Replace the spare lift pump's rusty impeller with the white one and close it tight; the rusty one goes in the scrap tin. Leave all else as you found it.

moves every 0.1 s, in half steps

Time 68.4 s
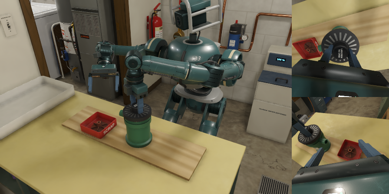C532 R445638482501558418400500499110e429629596 L485645451500600501552501415046e557608454

hold
L500500500498500500513
L500500500498492500500
L500500500498452500500
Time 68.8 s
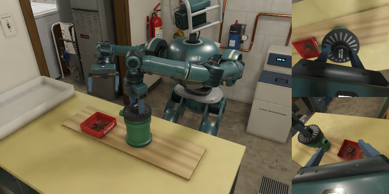C532 R445638482501558418400500499110e429629596 L485645451500600501557500418059e557608454

L500500500498408500500
L500500500500386502500
L500500500500382502500
L500498500500382502500
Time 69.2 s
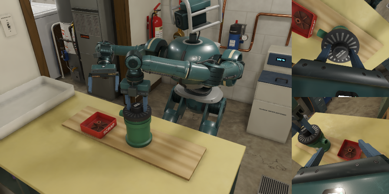C532 R445638482501558418400500499110e429629596 L485645451500600500599500486059e558607454

L500498500498380502500
L500500500500382500500e505486505
L500502500500382500500
L500500500500384502500
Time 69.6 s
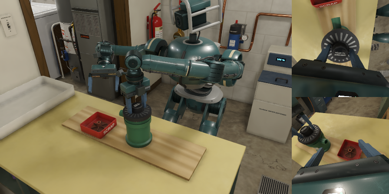C532 R445638482501558418400500499110e429629596 L484645451501600500575500566059e558604455

L500500500500382502500
L502500500500380502500
L500500500500382500500
L500500500500382500500
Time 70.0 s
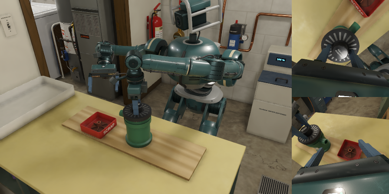C532 R445638482501558418400500499110e429629596 L485645451501600501498499600059e558603456

L500500500498382502500
L500500500498382502500
L500500500500382500500
L498500500500382500500
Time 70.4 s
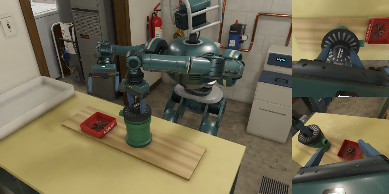C532 R445638482501558418400500499110e429629596 L485645451501600500423500564059e559601457

L500500500500380502500
L500500500500382502500e503482508
L502500500500384500500
L500500500500382500500
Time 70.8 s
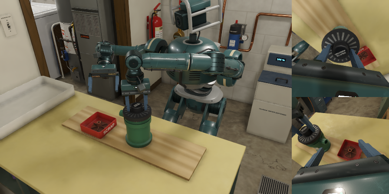C532 R445638482501558418400500499110e429629596 L485645451501600500402501482059e559598458

L500500500500382502500
L500500500498382502500
L500500500500390500460
L500500500500432500460
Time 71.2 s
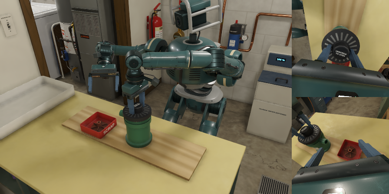C532 R445638482501558418400500499110e429629596 L484645451500600500445500417052e559595460

L500500498500474500460
L500500500500496500460
L502500502500508500490
L502500502500550500490
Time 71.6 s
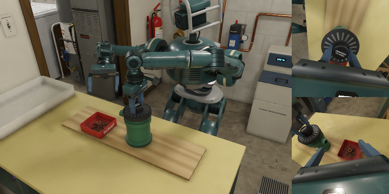C532 R445638482501558418400500499110e429629596 L484645451500600500444500417046e559595460

L500500502500592498490
L500500502500616498500
L500500500502618498500
L502500500502618498500
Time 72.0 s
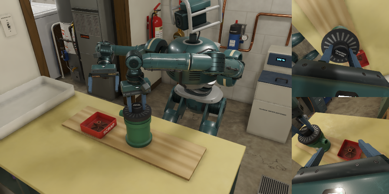C532 R445638482501558418400500499110e429629596 L484645451499600500401499484046e559597458

L502500500500620498500
L500500500499618496500
L500500500499616496500
L500500500499618496500
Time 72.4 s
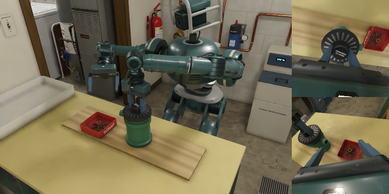C532 R445638482501558418400500499110e429629596 L485645451499600501424499565046e559601456

L500500500497618496500
L500500500497618496500
L500500500497616496500
L500500500497618496500
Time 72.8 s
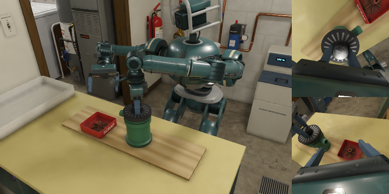C532 R445638482501558418400500499110e429629596 L485645451499600502500498600046e559604455

L500500500495618497500e496500503
L500500500496620499500
L500500500496616499500
L500500502496616499500
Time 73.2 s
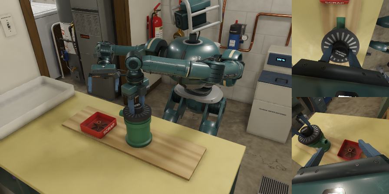C532 R445638482501558418400500499110e429629596 L485646451500600502576499564046e558605455

L498500502496618499500
L498500502496618501500
L500500502498618500500
L500500502498618500500
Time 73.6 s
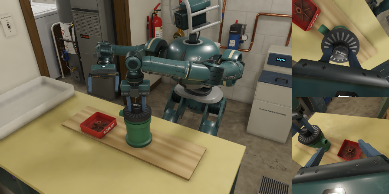C532 R445638482501558419400500499110e429629596 L485646451501600501599500484046e558607455

L500500502498618500500
L500500502498618500500
L500500502500612500500
L500500502500570500500
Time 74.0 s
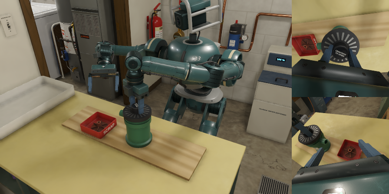C532 R445638482501558418400500499110e429629596 L485646451500600501557500418046e557608454

hold
hold
hold
L500498502500500500513
L500496502500492500500
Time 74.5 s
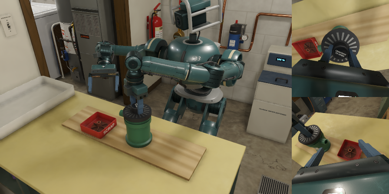C532 R445638482501558418400500499110e429629596 L485646451500600501552501415049e557608454

L500496502498452500500
L500498500498408500500
L500500500500384502500
L500500500500380502500
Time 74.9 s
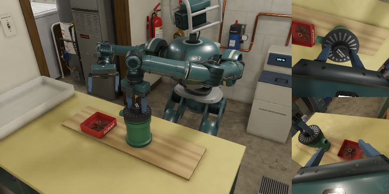C532 R445638482501558418400500499110e429629596 L485645451500600500590500456059e558607454

L502500500500380502500
L500500500500380502500e503486504
L500500500500380502500
L500500500500380502500
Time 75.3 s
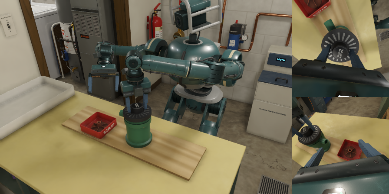C532 R445638482501558418400500499110e429630596 L485645451500600500592500540059e558605455

L500500500500380502500
L500500498500380500500
L500500500500382500500
L500500500500382502500
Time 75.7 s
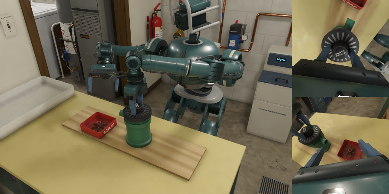C532 R445638482501558418400500499110e429629596 L485645451501600500527500596059e558604456

L500500500500382502500
L500500500500380502500
L500500500500382500500
L502500500500382500500
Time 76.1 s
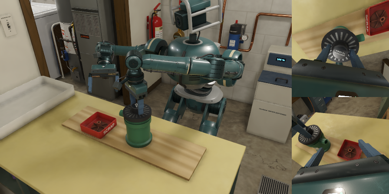C532 R445638482501558418400500499110e429629596 L485645451500600501444500583059e559602456

L500500500498380500500
L500500500498380502500e503480508
L500500500500380502500
L500500500500380502500
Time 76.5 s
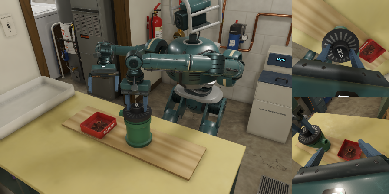C532 R445638482501558418400500499110e429629596 L485645451500600500400500510059e559598458

L500500500500382500500
L500500502500382500500
L500500500500382502500
L500500500500390502460
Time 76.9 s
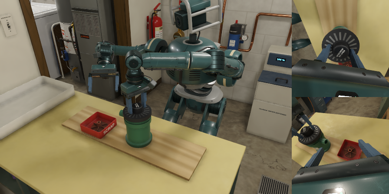C532 R445638482501558418400500499110e429629596 L485645451500600500429500430059e559596459

L500500500500430500460
L500500500500474500460
L500500500500496500460
L502500502500500500490
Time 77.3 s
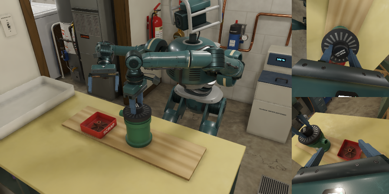C532 R445638482501558418400500499110e429629596 L484645451500600500454500411047e559595460

L502500502500500500490
L502500502500508500490
L502502502500550498500
L502502502500594498500
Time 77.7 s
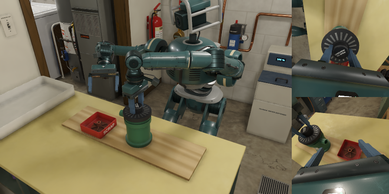C532 R445638482501558418400500499110e429629596 L484645451500600500435500424047e559595459

L502502502502616498500
L502502502502622498500
L502502502500622498500
L502502502499620496500
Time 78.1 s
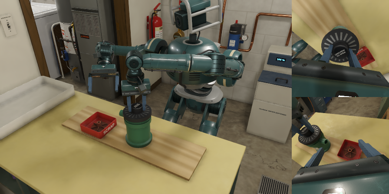C532 R445638482501558418400500499110e429629596 L484645451499600500400499501047e560598457

L502502500499620496500
L502502500499622496500
L502502500499622496500
L502502500499620496500e494508499
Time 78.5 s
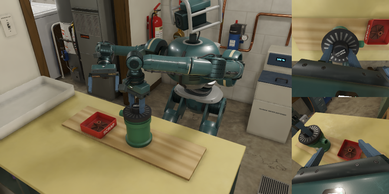C532 R445638482501558418400500499110e429629596 L485646451499600501437498578047e560602456

L500502500497620494500
L500502500497618496500
L500502500495620497500
L500502500496620499500
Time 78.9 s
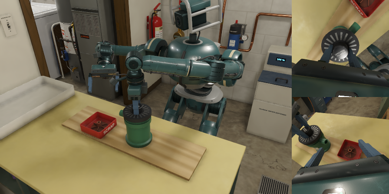C532 R445638482501558418400500499110e429629596 L485646451500600502519498598047e559604455

L500502500496620499500
L500502500496620499500
L500502502496618501500
L500502502498620500500
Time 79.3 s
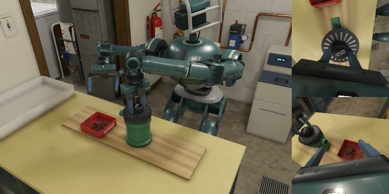C532 R445638482501558419400500499110e429629596 L485646451501600501588498548047e558606455

L500502502498618500500
L500500502498620500500
L500500502500620500500
L500500502500620500500
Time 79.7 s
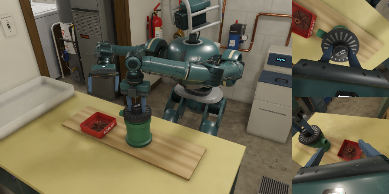C532 R445638482501558418400500499110e429629596 L485646451501600500593500463047e557608454

L500500502500618500500
L500500502500612500500
L500500502500570500500
L500500502500528500500
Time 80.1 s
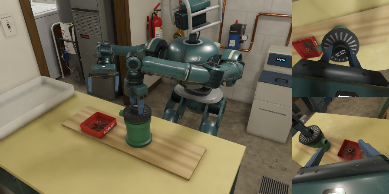C532 R445638482501558418400500499110e429629596 L485646451500600500553500415047e558609454

hold
hold
L500500502500500500512
hold
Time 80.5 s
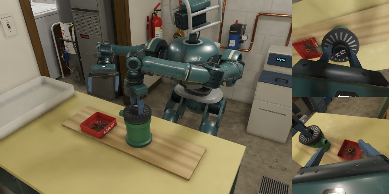C532 R445638482501558418400500499110e429629596 L485646451500600500552500415054e558609454

hold
hold
L500498500500492500500
L500498500500452500500
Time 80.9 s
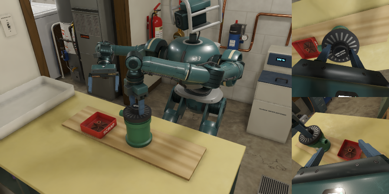C532 R445638482501558418400500499110e429629596 L485646451500600500557500418059e558609454

L500500500500410500500e503488504
L500500500500392500500
L500500500500386502500
L500500500500386502500
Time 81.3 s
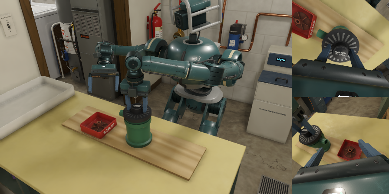C532 R445638482501558418400500499110e429629596 L485646451500600500599500483059e558607454

L502500500500386502500
L500500500500386502500
L500500500500386500500
L500500500500384500500
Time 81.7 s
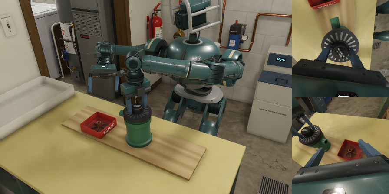C532 R445638482501558418400500499110e429629596 L485646451501600501578499563059e558606455

L500500500500386502500
L500500500498388502500
L500500500500386500500
L500500500500384500500
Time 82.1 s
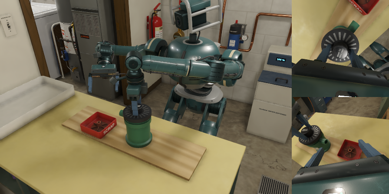C532 R445638482501558418400500499110e429629596 L485646451501600501506499600059e558604455

L500500500500386502500
L500500500498386502500
L500500500500386500500e503484508
L500500500500384500500
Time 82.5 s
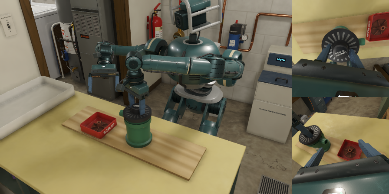C532 R445638482501558418400500499110e429629596 L485646451500600500430500572059e559602456

L500500500500386502500
L500500500498386502500
L500500500500394500494
L500500500500434500500
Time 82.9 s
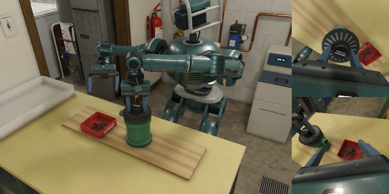C532 R445638482501558418400500499110e429629596 L485646451500600500400500501053e559599457

L500500500500474500494
hold
L502500500500500500494
hold
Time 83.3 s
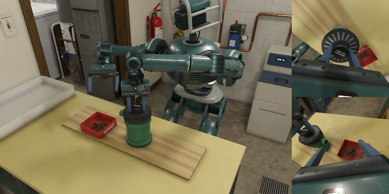C532 R445638482501558418400500499110e429629596 L485646451500600500400500496047e559599457

L502500500500508500494
L500500500500544500500
L500500500500584500500
L502500500500606498500
